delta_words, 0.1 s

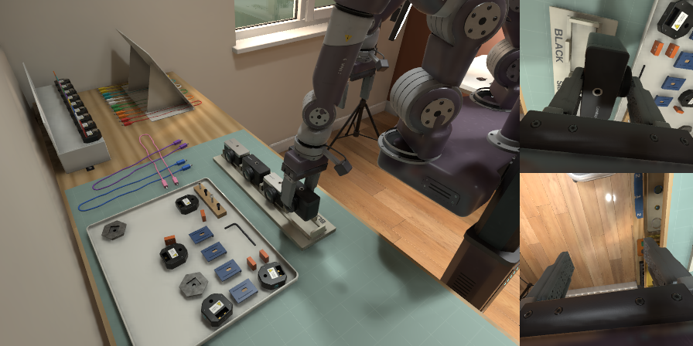R 281 436 916, 0 100 0, -82 0 -57, 94. L 90 522 580, -12 99 -2, -81 -11 -58, 58. Base. Camera 657, 0 62 79, 100 0 0

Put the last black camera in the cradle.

R right 0 tipaway 0 L right 16 down 17 away 17 tipaway 0 close 10 B500500500
